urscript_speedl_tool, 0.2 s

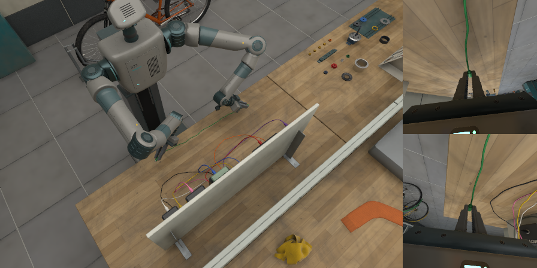R -287 1424 636, -43 71 -56, 79 0 -61, 12. L 244 1447 1002, 64 71 30, -42 0 91, 12. Base. Camera 2341, -2 88 48, 100 3 0

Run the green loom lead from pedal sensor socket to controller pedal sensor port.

speedl(in_tool([-0.055, 0.052, -0.084, -0.39, -0.01, -0.34]), a=5) # right
rq_move(255) # right
speedl(in_tool([-0.057, -0.180, -0.052, 0.46, -0.03, 0.50]), a=5) # left
rq_move(255) # left
set_base([0.000, 0.000, 0.00])
